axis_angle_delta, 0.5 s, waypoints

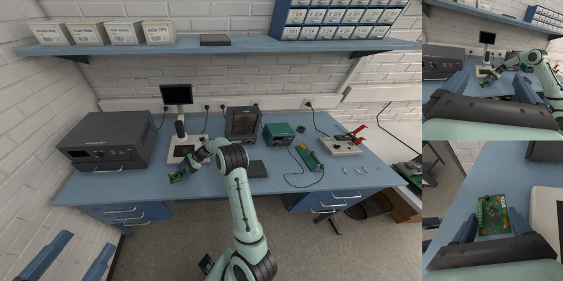R 421 -272 19, 31 71 -63, 92 -39 0, 69. L 234 69 354, 49 -87 -7, -87 -49 -1, 94. Camera 9 -60 703, 47 -53 -70, -75 -66 0

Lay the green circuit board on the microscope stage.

right position: 0.4 -0.4 0.9; rotation: 0.19 0.06 -0.98 0.2; gripper: 5.8
left position: 0.1 0.0 0.0
